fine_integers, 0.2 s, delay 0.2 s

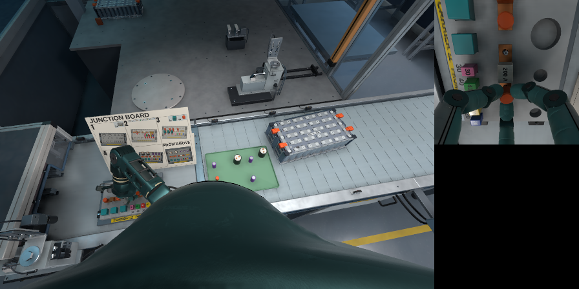R 330 323 69, 0 0 -100, 91 -42 0, 12, tips 0 -14 152, 12 7 152, -13 8 152. Base. Camera 96 -5 855, 50 -4 -87, -8 -100 0
33000,32332,6879,-26451,-16892,-48,1216,0,-1379,15179,1233,712,15177,-1309,756,15216,0,0,0

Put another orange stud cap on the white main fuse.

33007,32296,6398,-26448,-16896,-58,26,0,-384,14671,-55,-23,14380,105,5,14398,1,-4,-1
